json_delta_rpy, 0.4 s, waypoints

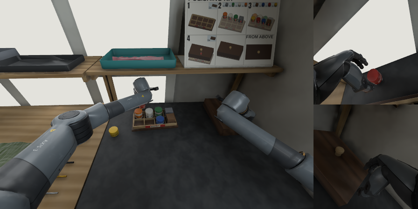R 595 -406 103, 5 -11 -99, 36 -93 12, 62, tips 16 7 124, 27 86 125, 6 86 124, -13 40 67. L 805 145 85, 13 5 -99, -92 -36 -14, 58, tips 17 -10 124, 27 -84 125, 6 -84 124, -13 -40 66. Base. Head 3 38. Camera 136 4 566, 79 4 -62, 5 -100 0

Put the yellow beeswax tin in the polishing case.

{"right": {"position": {"x": 0.1, "y": -0.1, "z": -0.1}, "thumb": {"thumb_x": 0.1, "thumb_y": -0.7, "thumb_z": 0.0}, "index": {"index_x": 0.4, "index_y": 0.2, "index_z": 0.0}, "middle": {"middle_x": 0.0, "middle_y": 0.2, "middle_z": 0.0}, "ring": {"ring_x": -0.1, "ring_y": 0.4, "ring_z": -0.5}}, "left": {"position": {"x": 11.6, "y": 2.1, "z": -35.5}, "rotation": {"roll": -0.9, "pitch": 1.3, "yaw": -1.2}, "grip": 0.61, "thumb": {"thumb_x": 0.0, "thumb_y": 0.7, "thumb_z": -0.4}, "index": {"index_x": 0.3, "index_y": -0.2, "index_z": 0.0}, "middle": {"middle_x": 0.0, "middle_y": -0.8, "middle_z": 0.0}, "ring": {"ring_x": -0.2, "ring_y": -0.3, "ring_z": -0.3}}}
